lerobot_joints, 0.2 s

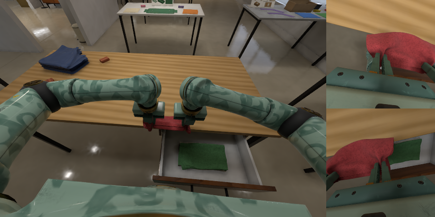R joints 66 25 -76 115 108 -127 -53, 386 -69 978, 8 -1 -100, 2 -100 1, 8. L joints 74 28 -84 117 105 -115 -55, 384 76 980, 8 0 -100, 1 -100 0, 8. Torso joints 392. Base. Camera 123 5 1421, 60 5 -80, 8 -100 0
{"right_j1.pos": 66.3, "right_j2.pos": 24.7, "right_j3.pos": -75.5, "right_j4.pos": 114.6, "right_j5.pos": 107.5, "right_j6.pos": -127.2, "right_j7.pos": -52.5, "right_grip.pos": 7, "left_j1.pos": 74.0, "left_j2.pos": 28.3, "left_j3.pos": -83.9, "left_j4.pos": 116.6, "left_j5.pos": 105.5, "left_j6.pos": -115.4, "left_j7.pos": -54.8, "left_grip.pos": 7, "t1.pos": 391.9, "forward.pos": 0.0, "left.pos": 0.0, "turn_left.pos": 0.0}

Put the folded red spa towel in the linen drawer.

{"right_j1.pos": 66.4, "right_j2.pos": 24.8, "right_j3.pos": -75.6, "right_j4.pos": 114.5, "right_j5.pos": 107.6, "right_j6.pos": -127.4, "right_j7.pos": -52.6, "right_grip.pos": 4, "left_j1.pos": 74.0, "left_j2.pos": 28.3, "left_j3.pos": -83.9, "left_j4.pos": 116.5, "left_j5.pos": 105.6, "left_j6.pos": -115.5, "left_j7.pos": -54.9, "left_grip.pos": 4, "t1.pos": 391.9, "forward.pos": -6.8, "left.pos": -47.4, "turn_left.pos": 0.0}
